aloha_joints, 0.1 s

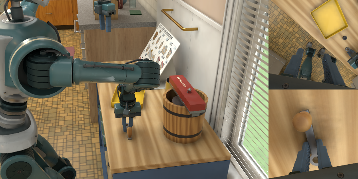R joints 84 20 -122 97 -101 57 8, 399 -71 15, 0 1 -100, -96 29 0, 15. L joints 138 46 -125 101 -59 88 -124, 439 245 380, 1 0 -100, 20 -98 0, 40. Torso joints 412. Base. Camera -88 -1065 786, 41 79 -46, 89 -46 1
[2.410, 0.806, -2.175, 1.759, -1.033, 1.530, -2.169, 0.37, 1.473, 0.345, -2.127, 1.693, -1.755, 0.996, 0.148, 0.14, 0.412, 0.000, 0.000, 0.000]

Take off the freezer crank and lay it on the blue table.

[2.410, 0.806, -2.174, 1.759, -1.033, 1.530, -2.169, 0.37, 1.470, 0.350, -2.125, 1.692, -1.752, 0.991, 0.141, 0.28, 0.412, 0.000, 0.000, 0.000]
